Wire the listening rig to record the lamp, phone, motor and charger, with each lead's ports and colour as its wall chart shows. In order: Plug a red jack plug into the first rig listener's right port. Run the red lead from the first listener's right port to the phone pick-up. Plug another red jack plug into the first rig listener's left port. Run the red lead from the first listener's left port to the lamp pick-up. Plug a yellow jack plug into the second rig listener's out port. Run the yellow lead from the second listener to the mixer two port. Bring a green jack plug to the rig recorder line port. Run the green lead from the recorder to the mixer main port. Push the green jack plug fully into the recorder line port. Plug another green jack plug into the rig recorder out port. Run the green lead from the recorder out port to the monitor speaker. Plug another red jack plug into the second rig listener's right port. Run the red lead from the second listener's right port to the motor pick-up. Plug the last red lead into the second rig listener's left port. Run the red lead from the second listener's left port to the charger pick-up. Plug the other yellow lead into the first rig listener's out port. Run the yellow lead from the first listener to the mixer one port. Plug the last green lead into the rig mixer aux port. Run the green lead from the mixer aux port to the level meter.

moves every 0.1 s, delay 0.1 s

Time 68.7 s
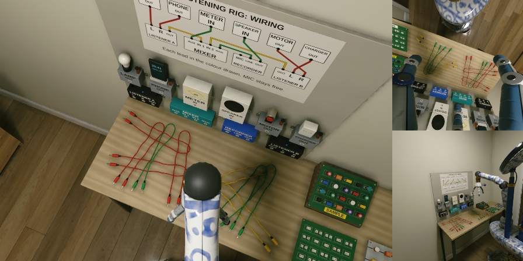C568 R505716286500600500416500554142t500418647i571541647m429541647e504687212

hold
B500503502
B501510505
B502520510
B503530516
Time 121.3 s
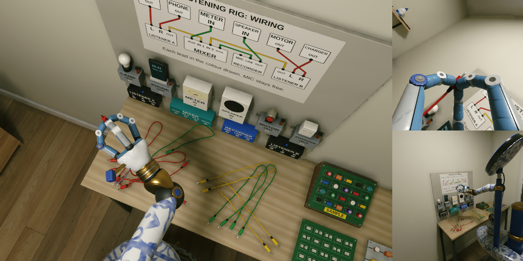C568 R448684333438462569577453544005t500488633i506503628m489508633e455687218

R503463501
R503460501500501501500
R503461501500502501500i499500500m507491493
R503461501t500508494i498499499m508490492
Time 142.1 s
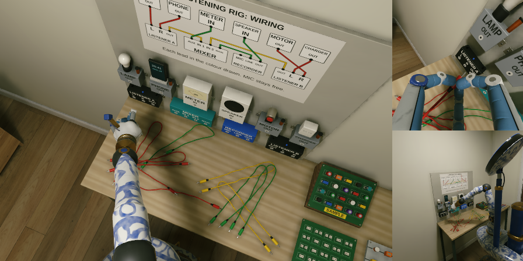C568 R445770372491561579599497514005t500488633i505503627m490509633e469690251

R504540541496510494500e502530558
R504535532497508495500
R506528524499506497500i501500502m506491493
R506523519499504498500
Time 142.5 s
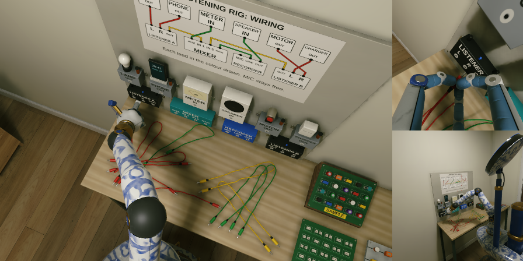C568 R447787388506567574599489501005t500488633i505503627m490509633e473702276

R506519515499503498500
R504512510500502499500
R502504504
R502501500t500504496i504502503m503493495
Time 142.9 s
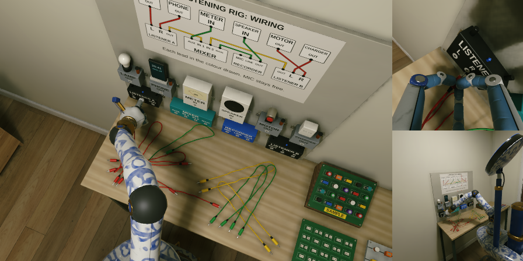C568 R449794393510567573599488498005t500488633i506502627m490509633e472708284

Rt500504497i504502504
Rt500505496
Rt500506496i499499500m505492494
Rt500507495i496497497m507491493
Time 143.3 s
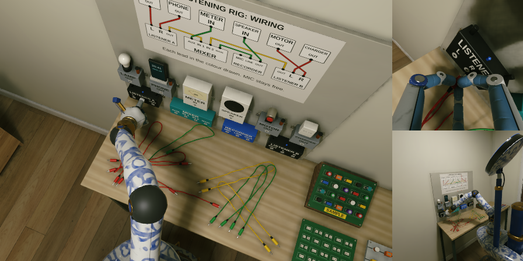C568 R449794393510567574599488498007t500488633i508504630m489508632e472709285

hold
Rt500508495
Ri499499500m508492493
Ri500500501m507492493
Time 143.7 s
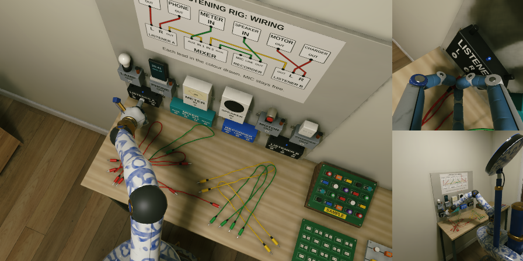C568 R449794393510567574599487498005t500488633i506502627m489508632e472709285

hold
Rt500507496i501500502m506492494
Rt500506496
hold
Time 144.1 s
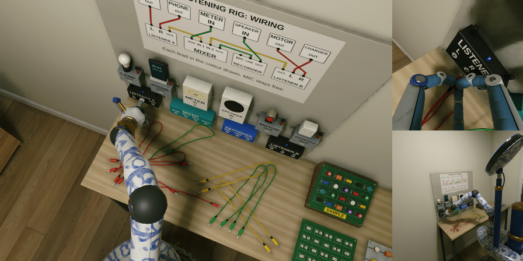C568 R449794393510567574599487498005t500488633i506502627m489508632e472709285

R500500500500501500500t500505496i502501502m505493495
R501503503500504501500m504493495
R501506506500506502500
R501505506500505502500
